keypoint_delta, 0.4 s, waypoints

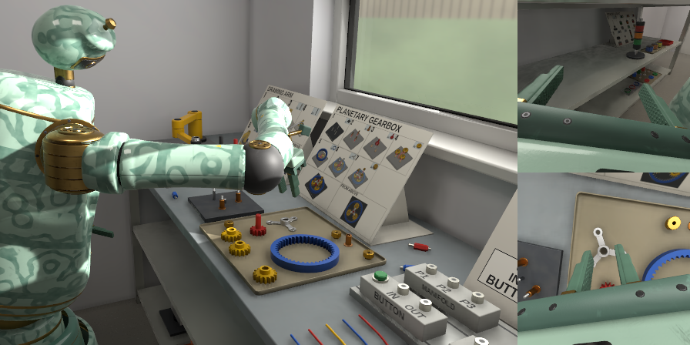R 82 414 1160, 24 94 26, 73 0 -68, 32. L -479 669 1342, 95 7 -32, -32 25 -91, 110. Base. Camera 1276, 0 30 95, 100 -1 0

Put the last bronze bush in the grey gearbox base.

R614509387519501493504500480 B500500500
